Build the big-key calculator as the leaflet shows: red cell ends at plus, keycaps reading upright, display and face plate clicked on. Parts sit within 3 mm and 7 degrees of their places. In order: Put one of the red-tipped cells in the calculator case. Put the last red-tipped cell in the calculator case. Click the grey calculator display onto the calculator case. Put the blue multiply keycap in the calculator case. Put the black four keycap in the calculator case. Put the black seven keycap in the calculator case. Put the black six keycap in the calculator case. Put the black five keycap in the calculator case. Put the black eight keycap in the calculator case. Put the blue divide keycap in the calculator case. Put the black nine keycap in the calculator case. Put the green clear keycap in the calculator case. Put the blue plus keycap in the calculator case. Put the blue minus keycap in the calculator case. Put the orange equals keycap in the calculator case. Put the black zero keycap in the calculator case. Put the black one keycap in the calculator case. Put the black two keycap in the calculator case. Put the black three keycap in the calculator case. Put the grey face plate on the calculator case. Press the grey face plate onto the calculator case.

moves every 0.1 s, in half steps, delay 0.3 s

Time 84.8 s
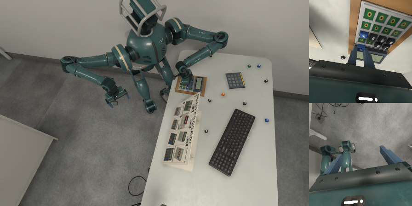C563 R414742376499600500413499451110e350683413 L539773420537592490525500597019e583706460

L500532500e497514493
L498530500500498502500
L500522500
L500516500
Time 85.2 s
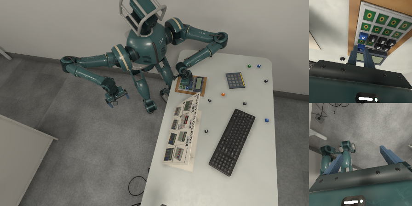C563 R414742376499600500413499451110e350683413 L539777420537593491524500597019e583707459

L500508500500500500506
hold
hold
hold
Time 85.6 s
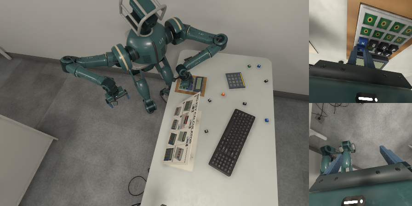C563 R414742376499600500413499451110e350682413 L539780420536593491524500597020e582709459

L500492500
L500476500
L509464493499494504500
L523460481500482510500
L546466465503468517507
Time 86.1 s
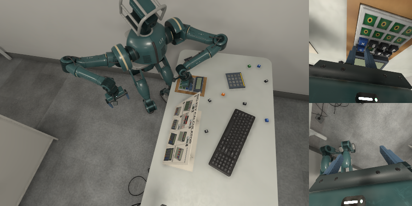C563 R414742376499600500413499451110e350682413 L539779420536593491524500597025e583708459

L569478446503458523500
L583490434500452526500
L588500429498452526500e506508513
L584506430496454524500e500508500
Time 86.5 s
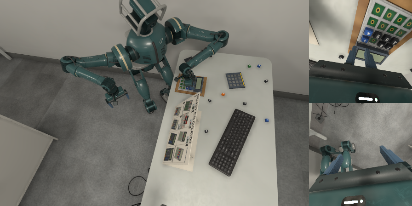C563 R414742376499600500413499451110e350682413 L546772415529596498508500600032e586706465

L577510435495456521500
L561516449493462519500
L540522464492470515500
L522522479495482507500
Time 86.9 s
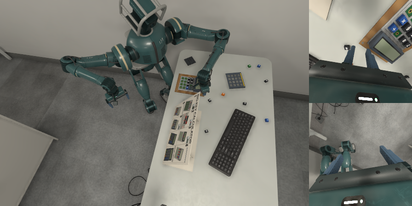C563 R414742376499600500413499451110e350683413 L563772400510599504474499596032e586708466

L509512491498492502500
hold
hold
hold
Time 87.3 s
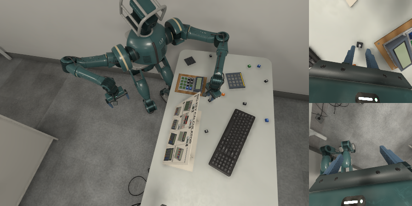C563 R414742376499600500413499451110e350683413 L571776393500600501456499590032e586712465

hold
L498514500
L498528500
L498532500
L500524500
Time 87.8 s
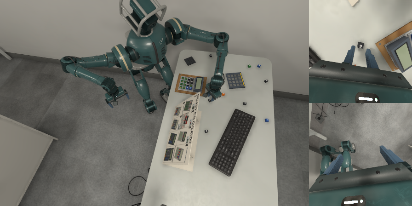C563 R414742376499600500413499451110e350683413 L571776393500600500456500590032e586712466

L500516500
L500512500500500500484
hold
hold
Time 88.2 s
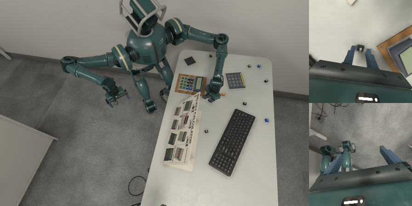C563 R414742376499600500413499451110e350683413 L571782393500600501456500590032e586715465

hold
L500496500
L500480500500504500500
L498460502500514500500
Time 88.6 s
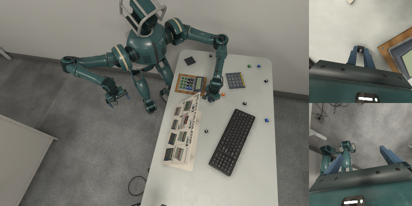C563 R414742376499600500413499451110e350683413 L571783393500600501456500590020e586715465

L493450507500542500500e506474511
L487452516500568500500e506474513
L480460521500586500500e507480517
L476468525500592502500e507484519
